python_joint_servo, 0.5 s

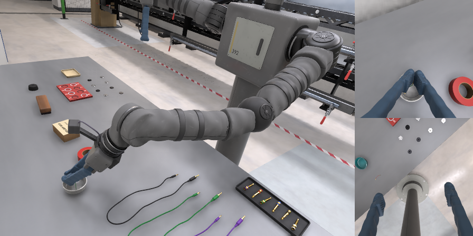R joints 116 69 -90 122 -118 133 -145, 386 -325 284, 0 0 -100, -47 -89 0, 124. L joints 63 9 -42 42 -144 67 139, 826 95 33, 51 -39 -77, -61 -79 0, 0. Camera 916 579 524, -56 -64 -52, -80 59 14
right.servo_j([2.019, 1.209, -1.566, 2.138, -2.057, 2.319, -2.532])
right.gripper.move(0.124)
left.servo_j([1.100, 0.161, -0.725, 0.731, -2.508, 1.166, 2.429])
left.gripper.move(0.000)

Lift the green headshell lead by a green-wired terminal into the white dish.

left.servo_j([1.098, 0.160, -0.725, 0.730, -2.508, 1.163, 2.429])
